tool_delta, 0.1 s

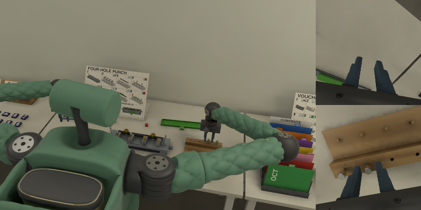R 312 1237 1386, 0 100 0, -98 0 22, 28. L -497 1124 1412, 0 100 0, -99 1 -13, 26. Base. Camera 1296, 1 59 81, 100 -2 0

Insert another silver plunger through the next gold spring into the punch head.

R500500500500500500472 L500500500500500500500 B500500500
